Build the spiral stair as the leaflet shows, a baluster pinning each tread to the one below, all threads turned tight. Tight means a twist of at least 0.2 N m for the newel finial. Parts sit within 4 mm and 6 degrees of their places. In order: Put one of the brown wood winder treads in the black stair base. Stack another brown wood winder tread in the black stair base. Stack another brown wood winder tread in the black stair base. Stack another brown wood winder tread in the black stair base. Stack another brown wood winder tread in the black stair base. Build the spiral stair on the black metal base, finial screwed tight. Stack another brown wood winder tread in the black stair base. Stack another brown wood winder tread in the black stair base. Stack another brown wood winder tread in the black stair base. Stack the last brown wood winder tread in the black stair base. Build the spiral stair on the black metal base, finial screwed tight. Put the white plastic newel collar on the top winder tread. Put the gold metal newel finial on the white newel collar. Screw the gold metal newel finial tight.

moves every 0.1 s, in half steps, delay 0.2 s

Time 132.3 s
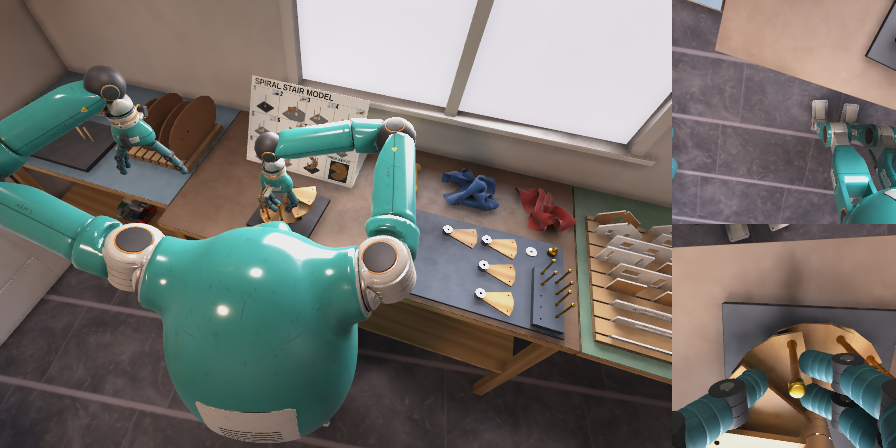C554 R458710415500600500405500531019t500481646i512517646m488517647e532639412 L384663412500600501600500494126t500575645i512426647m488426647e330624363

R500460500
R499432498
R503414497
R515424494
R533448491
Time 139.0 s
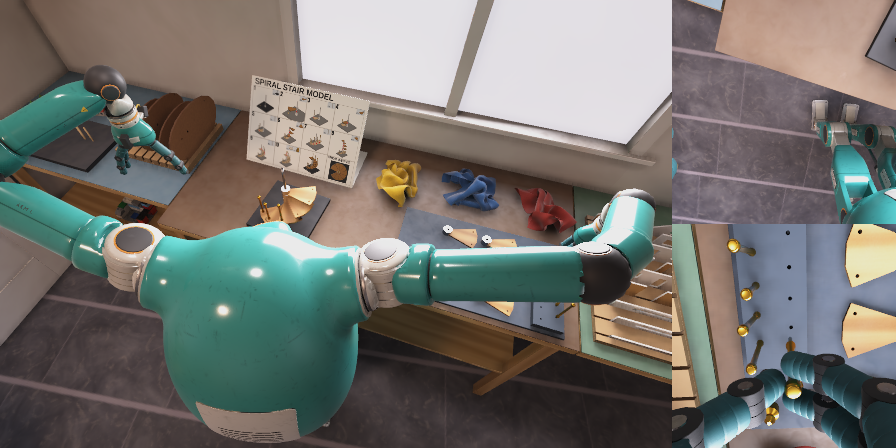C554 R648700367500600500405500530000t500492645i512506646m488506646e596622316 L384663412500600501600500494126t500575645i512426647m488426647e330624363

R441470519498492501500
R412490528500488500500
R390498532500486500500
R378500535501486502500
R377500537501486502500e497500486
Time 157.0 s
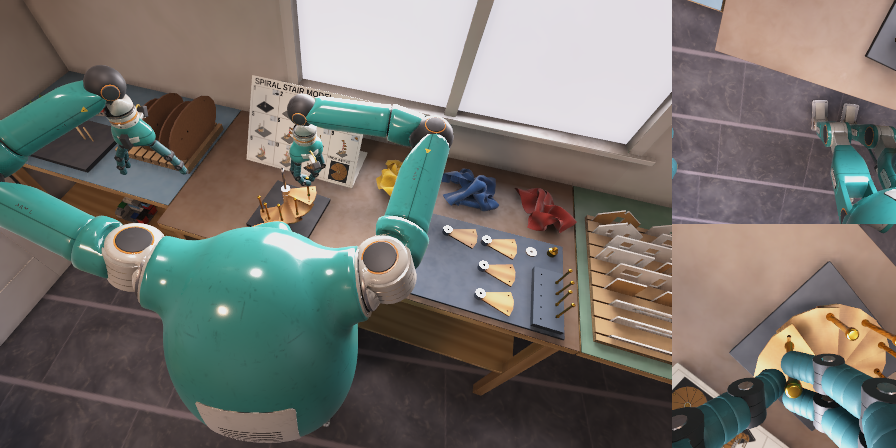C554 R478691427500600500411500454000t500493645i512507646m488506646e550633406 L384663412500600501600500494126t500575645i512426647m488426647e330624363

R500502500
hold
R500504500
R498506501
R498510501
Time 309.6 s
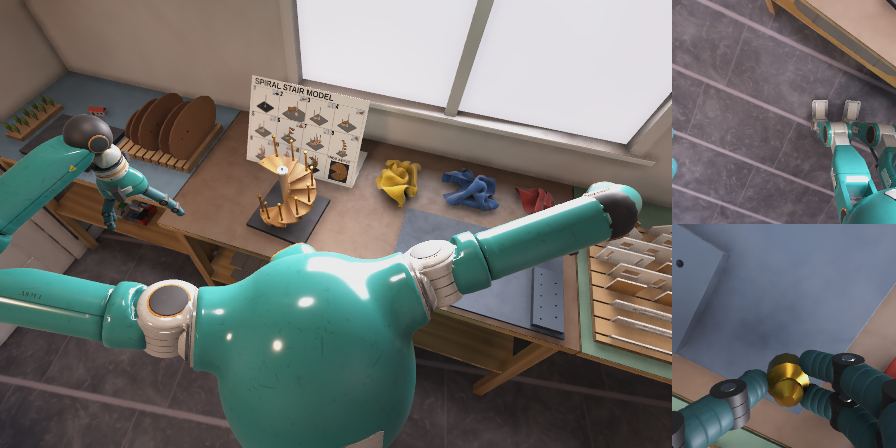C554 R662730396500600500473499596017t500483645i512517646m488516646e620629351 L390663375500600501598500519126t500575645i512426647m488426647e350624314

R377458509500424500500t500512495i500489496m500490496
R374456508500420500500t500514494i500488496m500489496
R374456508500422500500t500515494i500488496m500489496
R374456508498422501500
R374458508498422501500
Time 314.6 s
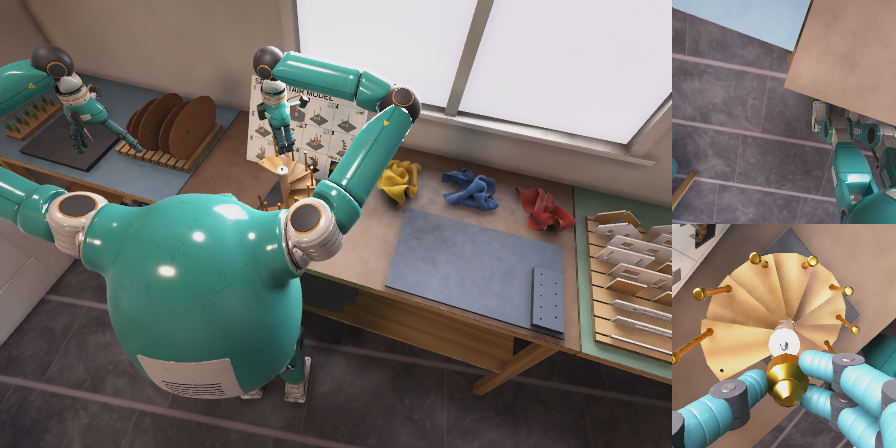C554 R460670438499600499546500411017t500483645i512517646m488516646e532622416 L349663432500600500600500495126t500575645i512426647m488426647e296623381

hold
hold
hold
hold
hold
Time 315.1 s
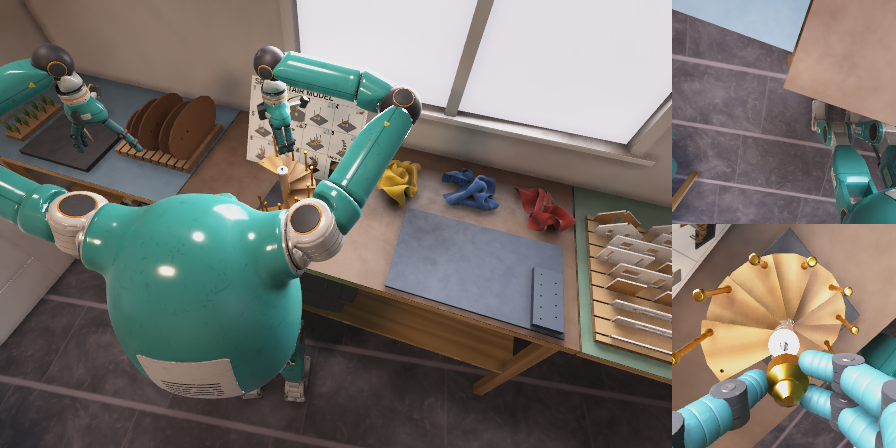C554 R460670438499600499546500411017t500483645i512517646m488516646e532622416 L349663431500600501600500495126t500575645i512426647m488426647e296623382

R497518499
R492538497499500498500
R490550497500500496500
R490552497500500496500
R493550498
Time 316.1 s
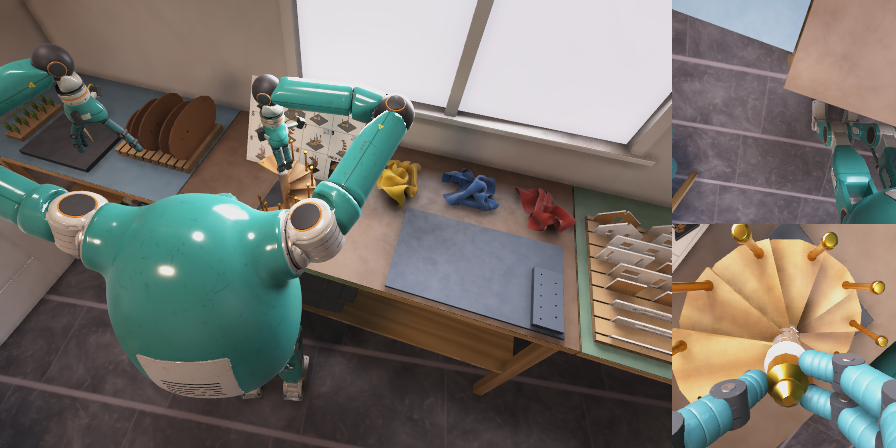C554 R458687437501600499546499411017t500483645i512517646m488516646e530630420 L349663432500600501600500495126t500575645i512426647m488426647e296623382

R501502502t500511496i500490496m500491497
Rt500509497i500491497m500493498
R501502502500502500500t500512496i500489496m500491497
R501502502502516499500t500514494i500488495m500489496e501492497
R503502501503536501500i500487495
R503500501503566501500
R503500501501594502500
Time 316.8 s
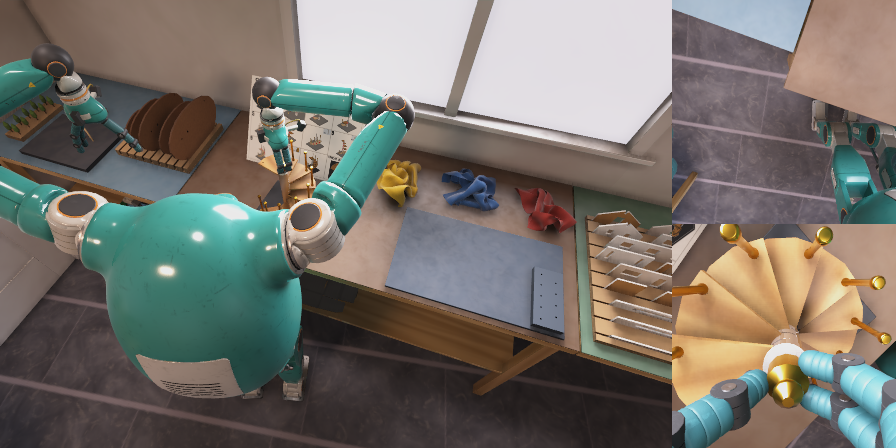C554 R458688437501600500539499408017t500483645i512517646m488516646e530630420 L349663432500600501600500495126t500575645i512426647m488426647e296623382

R503502501501608502500e500484496
R503502501501608502500
R503500501500610500500
R503500501500610500500e499484496
R500502500501608502500
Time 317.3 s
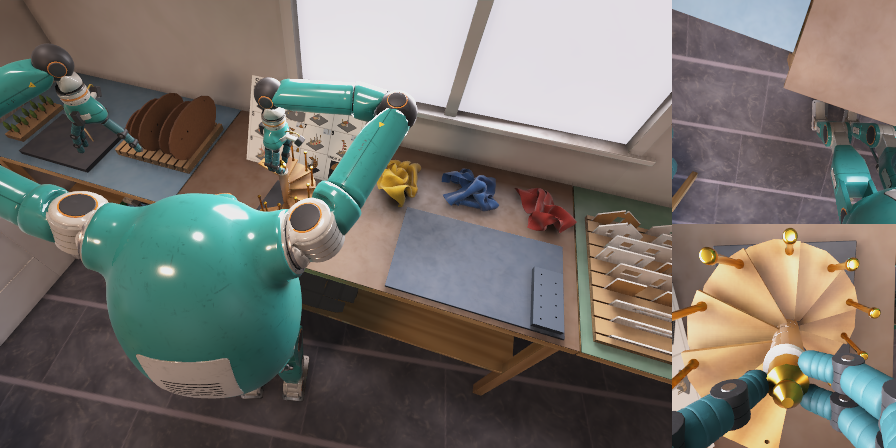C554 R458688437500600500452500412016t500483645i512517646m488516646e531627419 L349663432500600501600500495126t500575645i512426647m488426647e296624382

R500502500501608502500
R500500500500610500500e498482494
R500500500500604500500
R500500500501564502500
hold
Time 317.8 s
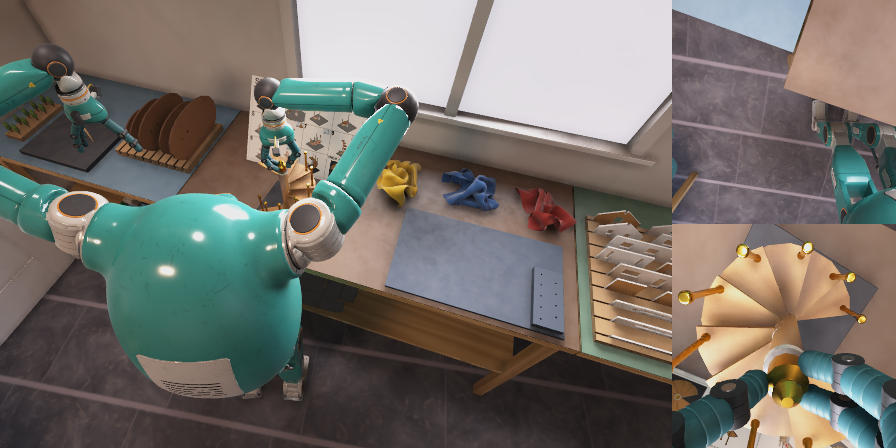C554 R459688437501600500400501494016t500483645i512516646m488516646e530623417 L349663432500600501600500495126t500575645i512426647m488426647e296623382

R501502502500504500500
hold
hold
R501500502500494500500t500511496i500491497m500492497 Lt500496500i500504500m500504500
R502498499500484500500t500504499i500497499m500497499 Lt500488500i500512500m500512500
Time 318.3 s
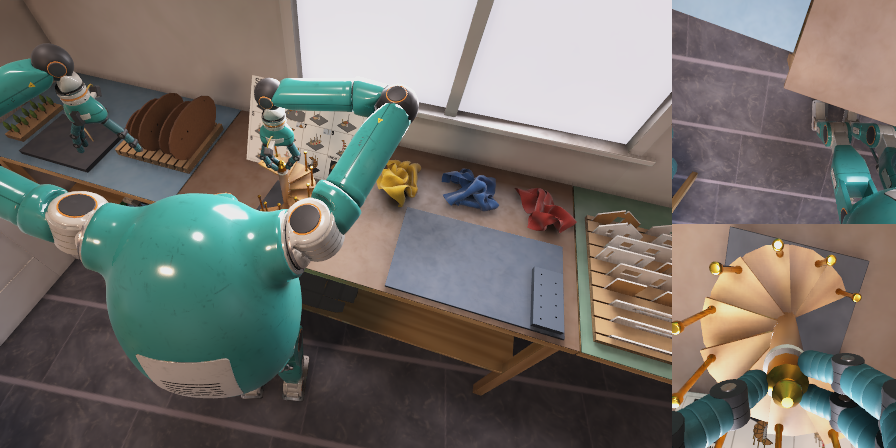C554 R459688437501600500401501514016t500483645i512516646m488516646e530622417 L349663432500600501600500495126t500575645i512426647m488426647e296623382

R502498499500468500500t500499500i500501500m500501500 Lt500488500i500512500m500512500
R501500502500450500500t500498500i500502500m500502500 Lt500490500i500511500m500511500
R501500502500428500500t500497500i500502500m500503500e501506502 Lt500493500i500511500m500511500
R500500500500410500500t500496500i500502500m500503500 Lt500495500i500511500m500511500
R500500500500402500500t500497500m500503500 Lt500495500i500511500m500511500
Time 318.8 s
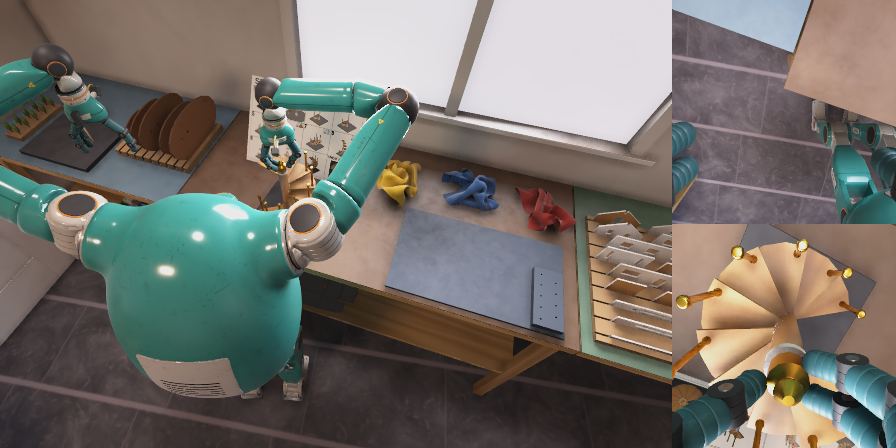C554 R459688437500600500401500483021t500481645i512520646m488518646e531623417 L349663432500600501600500495103t500561646i512441647m488441647e296623382

R499500503499400498500 Lt500494500i500511500m500511500
R499500503499398498500t500499500i500501500m500502500e498510505 Lt500492500i500511500m500511500
R498500501500400500500t500499500i500502500m500502500 Lt500491500i500511500m500511500
R497500499500400500500t500498500 Lt500491500i500512500m500512500
R497502499500398500500 Lt500491500i500512500m500512500
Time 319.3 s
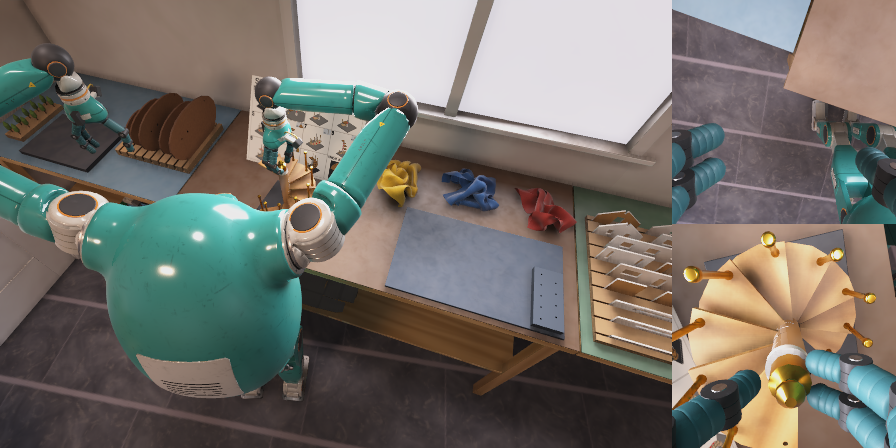C554 R459687437500600500454500411027t500477645i512521646m488522646e531626418 L349663432500600501600500495076t500551646i512458647m488458647e296623382

R498500501500400500500e499508503 Lt500491500i500512500m500512500
R500500500502400499500 Lt500492500i500513500m500513500
R497500499502400499500i500501500 Lt500489500i500512500m500512500
R497502499499406498500 Lt500488499i500506499m500506499
R500500500500442500500 Lt500487499i500504499m500504499
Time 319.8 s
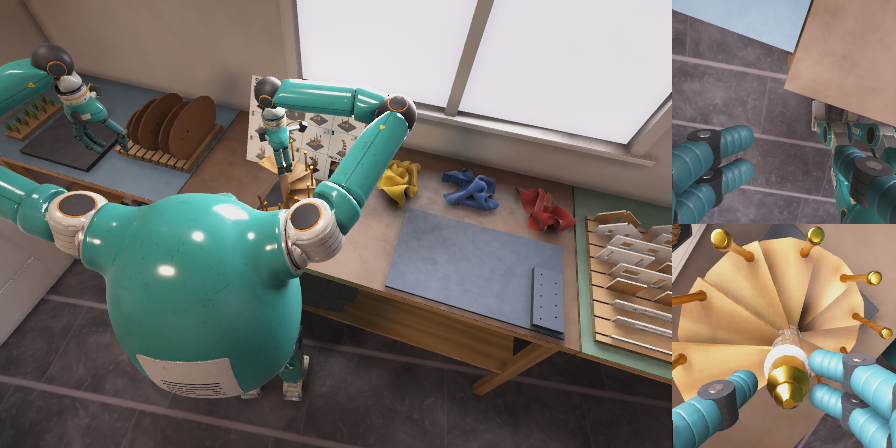C554 R458687437500600500544500410031t500475645i512523646m488523646e531629419 L349663432500600501600500495045t500538646i512476647m488476647e296623382

R500500500500478500500 Lt500487500i500502500m500502500
Lt500495499i500505499m500505499
Lt500498500i500501500m500501500
Lt500495499i500503499m500503499
Lt500487496i500507497m500507497
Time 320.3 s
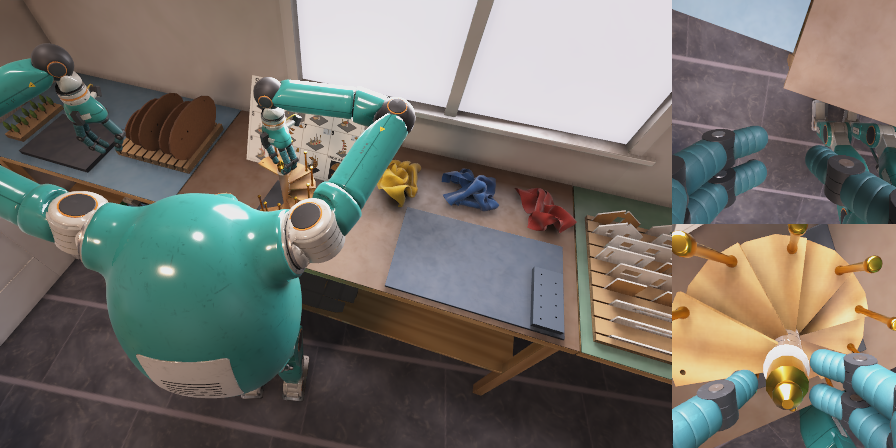C554 R458688437500600500573500432031t500475645i512524646m488523646e531632420 L349663432500600501600500495022t500522645i512483646m488483646e296623382

Lt500499500i500501500m500501500
R502500499 Lt500502501i500497501m500497501
Li500495502m500495502
Lt500502501
hold
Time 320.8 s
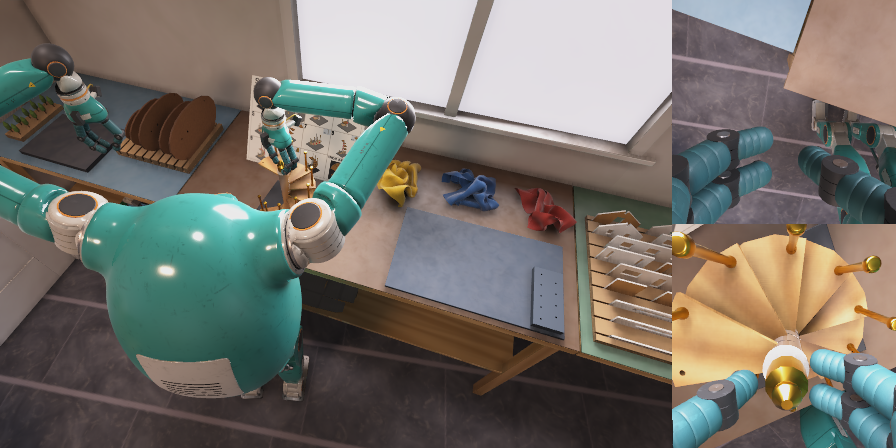C554 R458688437500600500573500432031t500475645i512524646m488523646e531632420 L349663432500600501600500495016t500518645i512484646m488484646e296623382

hold
R499498498500504500500t500504500i500496500m500496500
R499498498500508500500
R499498498500510500500t500504500i500496500m500496500
R500500500500510500500t500504500i500496500m500496500e501492497
R500500500500512500500t500504500i500496500m500496500
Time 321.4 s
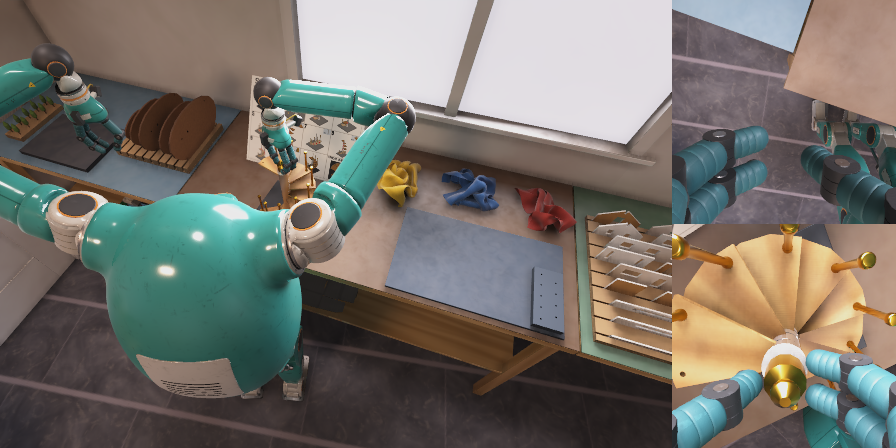C554 R458687437500600500570500429025t500479645i512521646m488520646e531632420 L349663432500600501600500495019t500519645i512482646m488482646e296623382

R500500500500516500500t500499500i500496500m500496500
R500500500500534500500t500502499i500499499m500499499
R501500502501558502500t500509497i500496498m500495498
R501500502501582502500t500515495i500492497m500491497
R502500499500600500500t500514494i500491497m500490496e500484496
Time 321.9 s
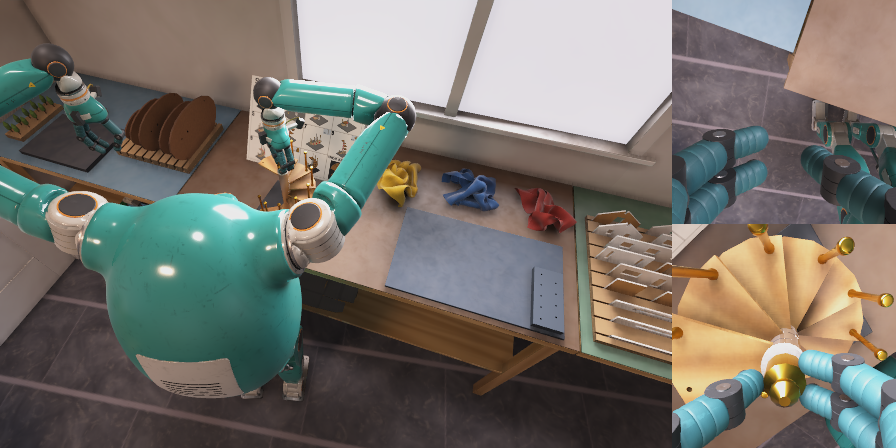C554 R458687437500600500553500415020t500480645i512517646m488517646e531630419 L349663432500600501600500495019t500519645i512482646m488482646e296623382

R502500499500610500500t500514495i500490497m500489496
R502500499500612500500
R504500499499612503500e502482493
R504500499499610503500
R501500497500612500500
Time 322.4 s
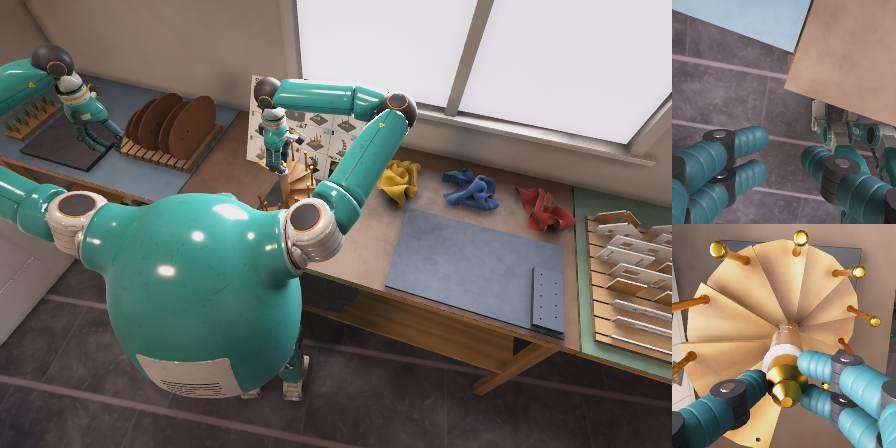C554 R458687437500600500461500408017t500482645i512516646m488516646e531627418 L349663432500600501600500495019t500519645i512482646m488482646e296623382

R501500497500612500500
R501500497498610501500e500482494
R501500497499610503500
R501500497500612500500
R500500496500614500500
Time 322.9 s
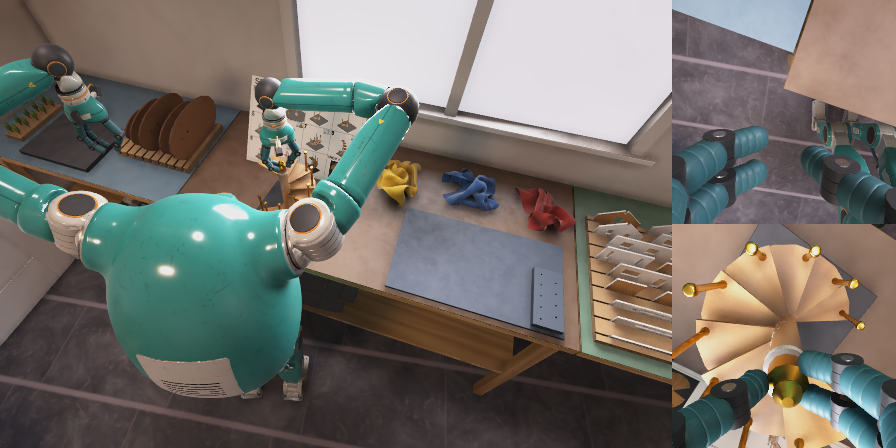C554 R459687436500600500401500487017t500483645i512516646m488516646e531623417 L349663432500600501600500495019t500519645i512482646m488482646e296623382

R499500496501612502500e498480494
R499500498499612503500
R499500498499610503500
R497500499500610500500e494482496
R497500499500612500500
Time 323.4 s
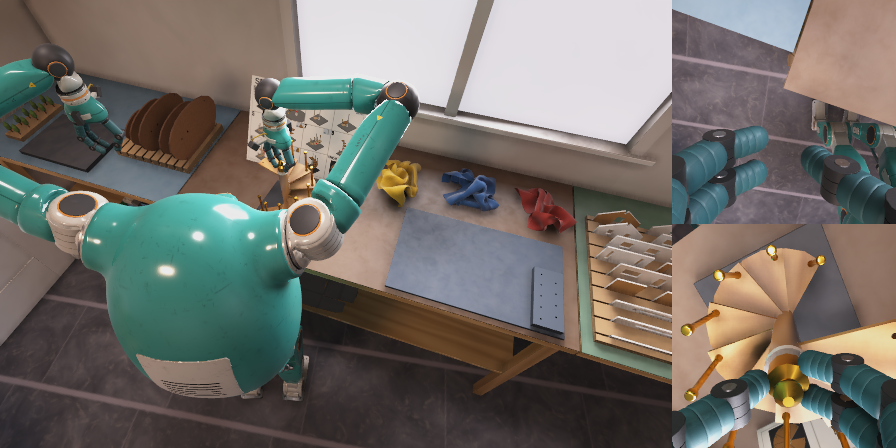C554 R459688436500600500439500579017t500483645i512516646m488517646e530619416 L349663432500600501600500495019t500519645i512482646m488482646e296623382

R497500499500612500500
R497500499501612502500e493480494
R497500499501612502500
R498500501501612502500
R498500501498612501500e492478495
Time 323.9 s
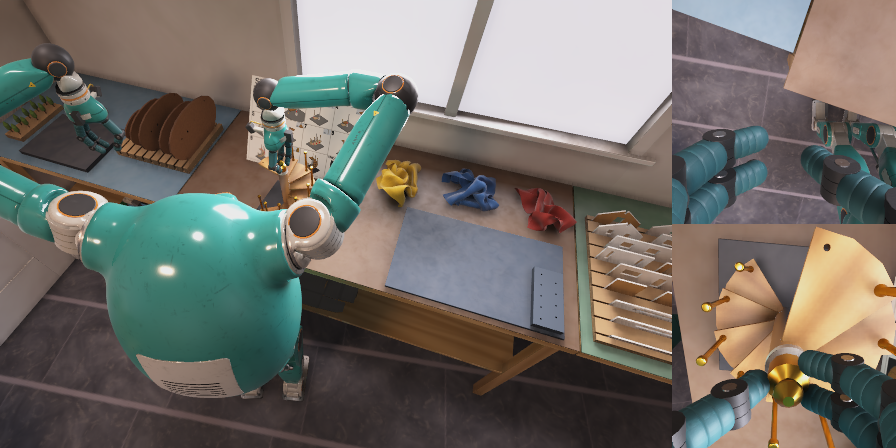C554 R458688436500600500538500593017t500483645i512517646m488517646e528614415 L349663432500600501600500495019t500519645i512482646m488482646e296623382

R498500501498610501500
R498500501500604500500
R500500500501564502500
R499500498501522502500
R499500498500504500500
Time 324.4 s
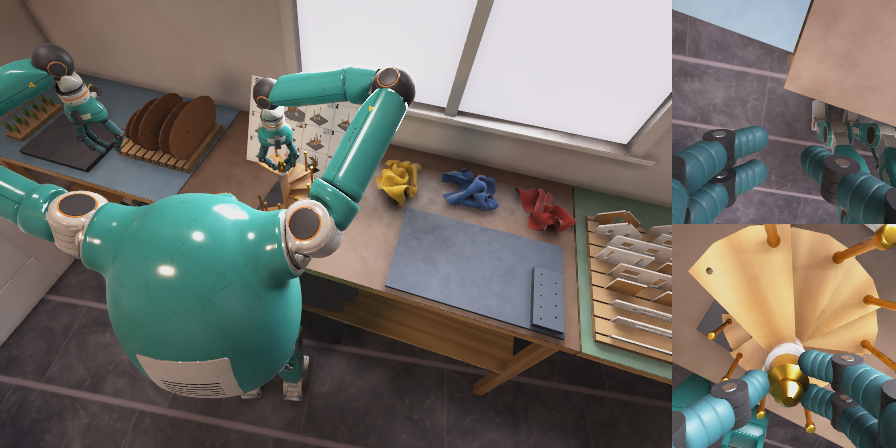C554 R458688436500600500598500521017t500483645i512517646m488517646e526609413 L349663432500600501600500495019t500519645i512482646m488482646e296623382

hold
Rt500509496i500492497m500491497
R499500498500494500500t500503499i500497499m500497499
R499500498499484498500t500499500i500501500m500501500
R499500498499468498500t500498500i500502500m500502500
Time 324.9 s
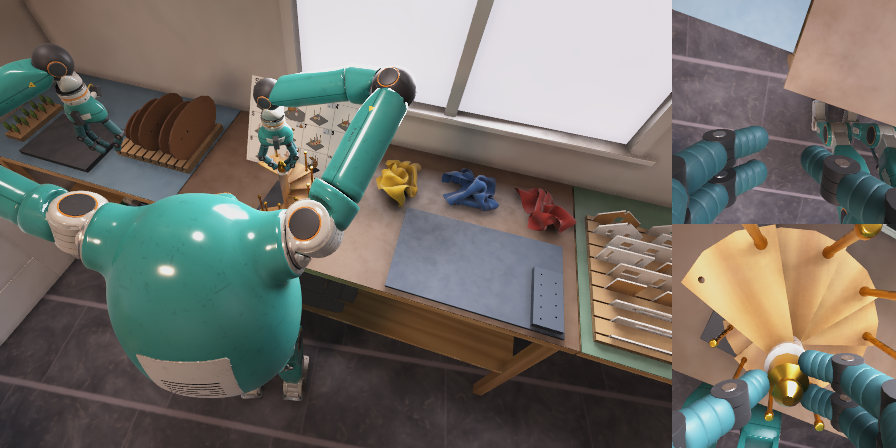C554 R458688436500600500599500517017t500483645i512517646m488517646e526609413 L349663432500600501600500495019t500519645i512482646m488482646e296623382

R499500498500448500500t500497500i500503500m500503500
R502500499500422500500t500496500i500503500m500504500e507510502
R502500499500400500500i500503500m500504500
R502500499500390500500i500502500
R503500501500388500500t500498500
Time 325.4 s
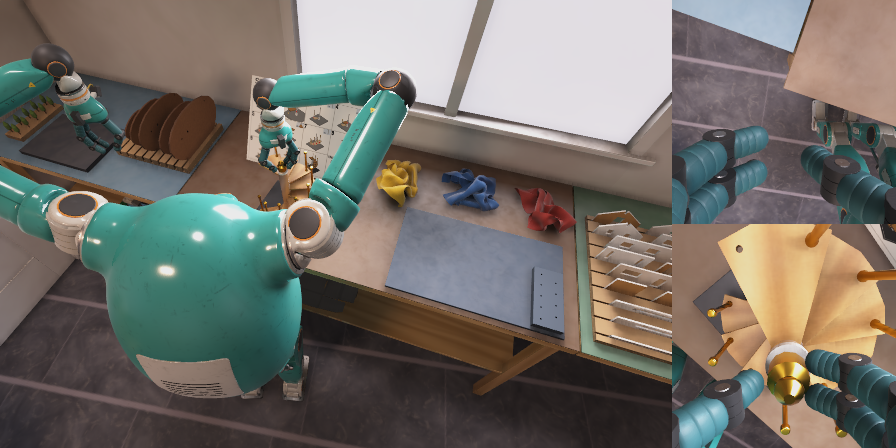C554 R458688436500600500579500561026t500478645i512521646m488521646e527610414 L349663432500600501600500495019t500519645i512482646m488482646e296623382

R503500501500388500500e506516504
R503500501501388497500
R502500499501388497500t500499500i500501500
R502500499500386500500m500501500e505514502
R503500501498388501500
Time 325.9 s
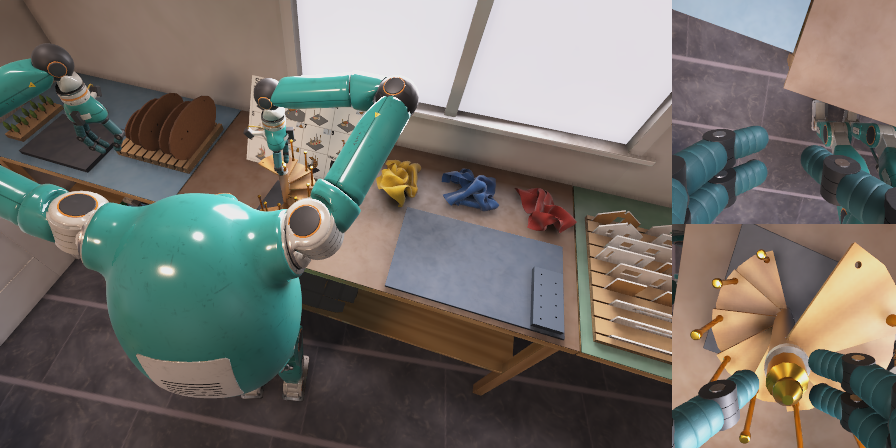C554 R459688436501600500487500599030t500476645i512523647m488523646e529615415 L349663432500600501600500495019t500519645i512482646m488482646e296623382

R501500502499388498500
R501502502499388498500
R501500502500386500500e503514503
R501500502500388500500
R499500503500388500500
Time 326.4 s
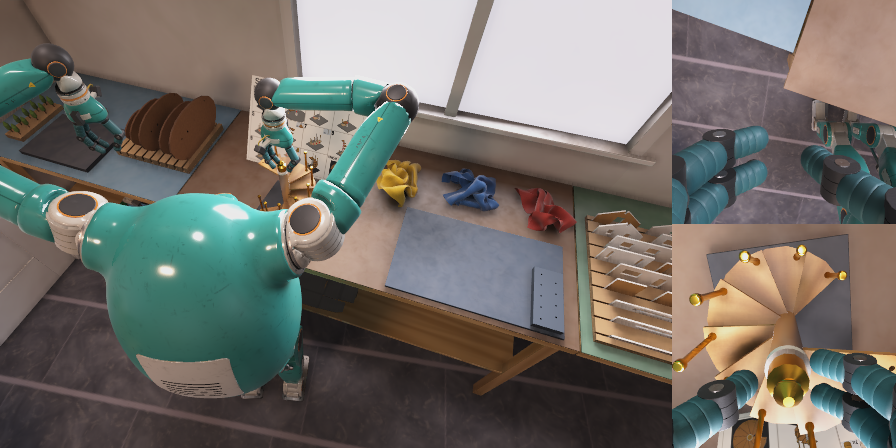C554 R459688436500600500407501538031t500476645i512524647m488524646e530621417 L349663432500600501600500495019t500519645i512482646m488482646e296623382

R498502501499388498500e500514506
R498500501500388500500
R498500501500388500500
R501500502502388499500e500514504
R498500501502386499500
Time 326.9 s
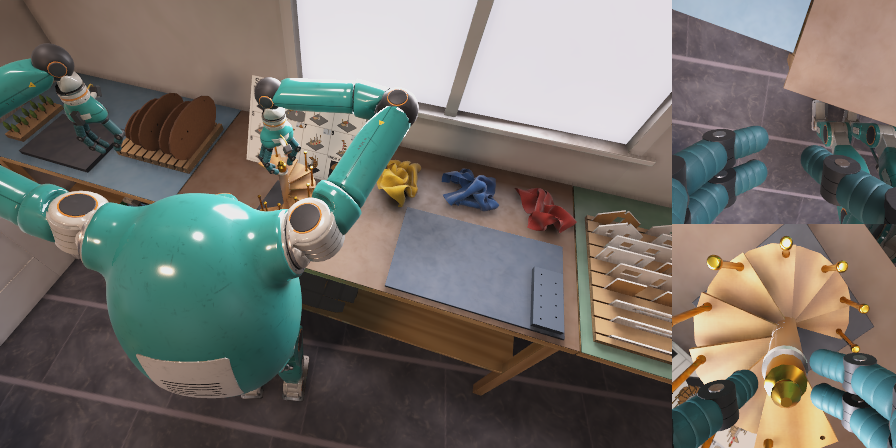C554 R459688437500600499421500439031t500476645i512524647m488524646e531624418 L349663432500600501600500495019t500519645i512482646m488482646e296623382

R497500499499388498500
R498500501499388498500e498512505
R498500501500388500500
R499500498500388500500
R499502498500396500500e499510503
